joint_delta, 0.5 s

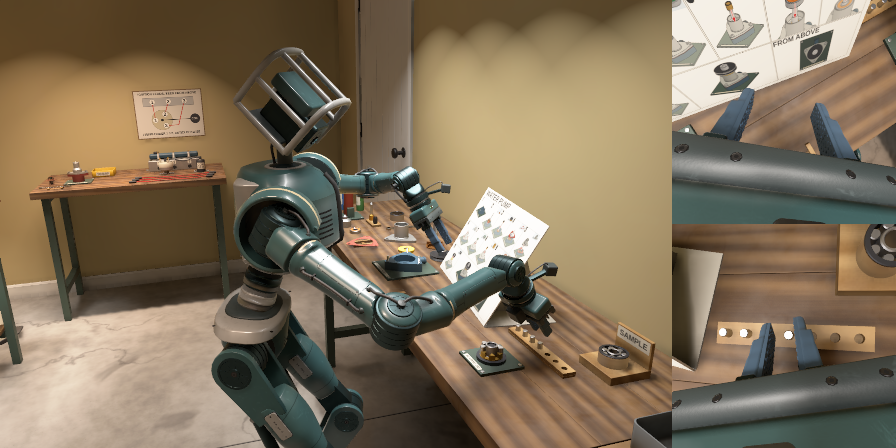R joints 62 31 -63 81 -121 61 10, 630 -111 67, 48 34 -81, 56 -83 -1, 22. L joints 62 61 -57 134 -118 82 45, 429 190 164, 51 -19 -84, -37 -93 -1, 63. Torso joints 375. Base. Camera 302 -1280 676, -11 95 -29, 99 11 -3

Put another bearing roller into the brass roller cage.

R492494495486494484489500 L500500500500500500500500 B500500500
